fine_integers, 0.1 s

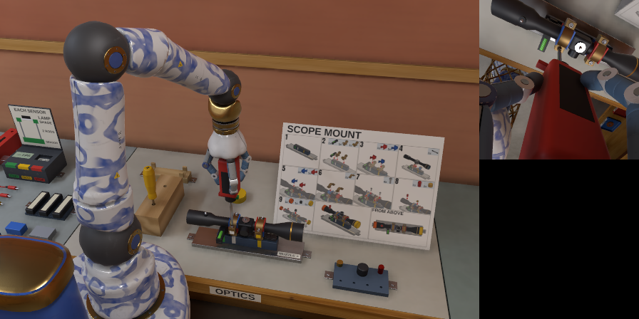R 361 -149 234, 0 -1 -100, -10 -99 1, 42, tips 0 -25 146, 26 17 146, -25 17 146. Base. Camera -491 -384 915, 80 19 -57, 22 -98 -3
36092,-14887,23395,31284,-1584,-63,4151,0,-2486,14570,2581,1708,14582,-2516,1716,14553,0,0,0

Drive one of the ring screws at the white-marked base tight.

36049,-14833,23014,31306,-1579,-82,2675,0,-913,13895,-1171,226,12381,1227,343,12365,15,-7,0
